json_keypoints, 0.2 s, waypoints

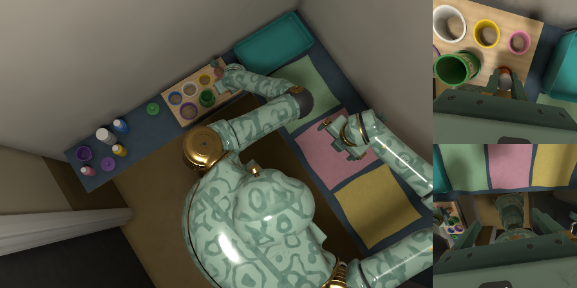R 348 5 412, 0 0 -100, 0 -100 0, 110. L 316 427 65, 4 21 -98, 98 -18 0, 24. Base. Camera -31 123 1472, 11 11 -99, 73 -68 1
{"right": {"points": [348.5, 5.0, 531.6, 348.3, 70.0, 411.6, 348.4, -60.0, 411.6]}, "left": {"points": [311.4, 401.9, 182.1, 337.6, 422.8, 64.8, 294.2, 430.7, 64.8]}, "base": [0.0, 0.0, 0.000]}

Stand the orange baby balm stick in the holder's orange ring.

{"right": {"points": [348.2, 5.1, 531.6, 348.1, 70.0, 411.6, 348.1, -60.0, 411.6]}, "left": {"points": [310.8, 401.9, 177.7, 325.1, 424.9, 60.4, 305.4, 428.5, 60.4]}}
